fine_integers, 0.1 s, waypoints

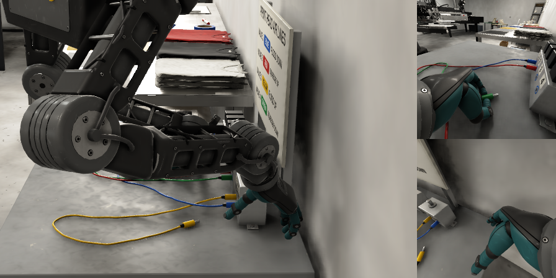R 241 -211 102, -3 53 -85, 90 -36 -26, 96, tips 15 -12 123, 21 106 124, 4 106 125, -13 107 122. L 436 274 -2, 55 11 -83, 20 -98 1, 2, tips 17 -34 107, 18 -58 108, 6 -44 74, -10 -40 66. Base. Camera -558 -1109 666, 57 76 -32, 80 -60 2
24107,-21132,10214,-22248,-13943,-3654,9600,1494,-1203,12306,2112,10565,12424,394,10633,12532,-1255,10669,12163,43638,27396,-229,-29416,-3083,-8947,223,1746,-3362,10679,1822,-5817,10834,628,-4352,7378,-1003,-4012,6615,0,0,0

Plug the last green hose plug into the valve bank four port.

24096,-21153,10291,-22268,-13959,-3642,9600,1492,-1200,12307,2113,10562,12425,393,10631,12533,-1256,10666,12164,43633,27376,-287,-29421,-3081,-8955,30,1846,-4262,10179,2022,-4817,10234,628,-4352,7178,-1003,-4012,6315,-3,1,2
